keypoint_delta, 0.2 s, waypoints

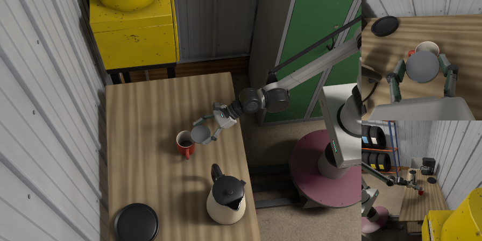R 4 1659 793, -78 54 -30, -36 0 93, 79. Base. Camera 1793, -4 89 46, 100 5 0

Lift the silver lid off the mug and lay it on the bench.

R532505503495500516506500485
